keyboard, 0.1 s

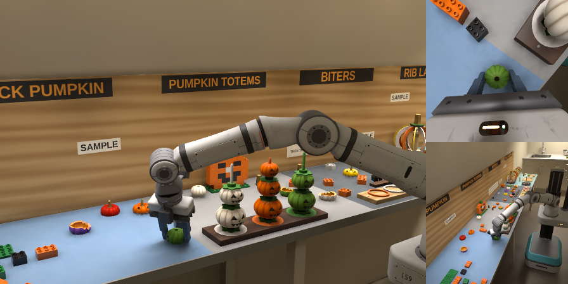R -94 514 1133, 10 95 29, 94 0 -33, 52. Base. Camera 1334, 0 22 98, 100 -1 0

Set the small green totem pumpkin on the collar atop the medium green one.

> r6 w1 q1 x3
